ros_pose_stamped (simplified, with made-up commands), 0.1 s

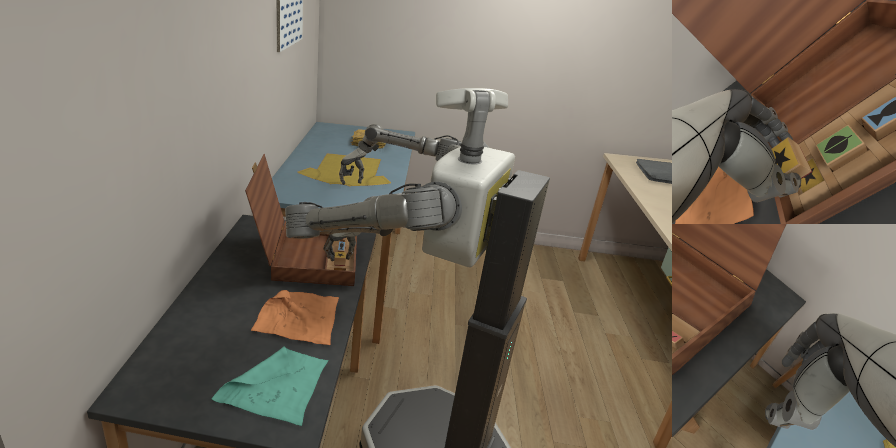R 696 -458 194, -14 5 -99, 83 55 -9, 34, tips 13 16 134, 16 85 135, 7 47 80, -11 43 71. L 483 -26 99, 0 0 -100, -88 -47 0, 38, tips 14 -23 134, 25 -77 135, 7 -77 135, -11 -76 132. Base. Camera -367 1445 1118, 45 -76 -46, -85 -53 4
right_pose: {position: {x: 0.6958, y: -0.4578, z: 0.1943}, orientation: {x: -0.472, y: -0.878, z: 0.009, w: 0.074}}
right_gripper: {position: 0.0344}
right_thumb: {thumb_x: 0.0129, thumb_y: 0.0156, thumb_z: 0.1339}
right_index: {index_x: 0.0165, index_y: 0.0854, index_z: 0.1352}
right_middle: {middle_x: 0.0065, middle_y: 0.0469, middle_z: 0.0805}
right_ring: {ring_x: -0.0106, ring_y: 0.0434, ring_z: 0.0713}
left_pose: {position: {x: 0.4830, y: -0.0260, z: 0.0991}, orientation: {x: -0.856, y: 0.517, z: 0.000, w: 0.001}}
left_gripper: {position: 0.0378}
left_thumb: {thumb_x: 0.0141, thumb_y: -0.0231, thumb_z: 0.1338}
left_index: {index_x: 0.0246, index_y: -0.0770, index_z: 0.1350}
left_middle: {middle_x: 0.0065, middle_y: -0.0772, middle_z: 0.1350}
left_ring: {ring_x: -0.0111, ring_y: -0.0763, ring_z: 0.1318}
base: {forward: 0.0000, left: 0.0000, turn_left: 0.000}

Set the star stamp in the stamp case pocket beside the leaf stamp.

right_pose: {position: {x: 0.6959, y: -0.4574, z: 0.1943}, orientation: {x: -0.472, y: -0.878, z: 0.009, w: 0.074}}
right_thumb: {thumb_x: 0.0119, thumb_y: 0.0157, thumb_z: 0.1338}
right_index: {index_x: 0.0165, index_y: 0.0854, index_z: 0.1351}
right_middle: {middle_x: 0.0065, middle_y: 0.0469, middle_z: 0.0807}
right_ring: {ring_x: -0.0106, ring_y: 0.0434, ring_z: 0.0720}
left_pose: {position: {x: 0.4823, y: -0.0273, z: 0.0801}, orientation: {x: -0.855, y: 0.519, z: -0.002, w: 0.000}}
left_gripper: {position: 0.0233}
left_thumb: {thumb_x: 0.0146, thumb_y: -0.0400, thumb_z: 0.1299}
left_index: {index_x: 0.0239, index_y: -0.0689, index_z: 0.1332}
left_middle: {middle_x: 0.0064, middle_y: -0.0742, middle_z: 0.1339}
left_ring: {ring_x: -0.0116, ring_y: -0.0727, ring_z: 0.1317}
